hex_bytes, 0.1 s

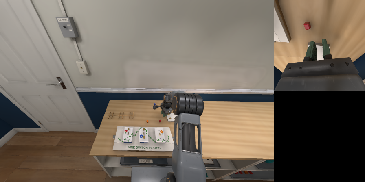R 248 666 537, 0 100 0, -28 0 96, 20. Base. Camera 731, 0 60 80, 100 0 0

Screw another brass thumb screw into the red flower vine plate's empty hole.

7327EA8158058055BCCAB800800800
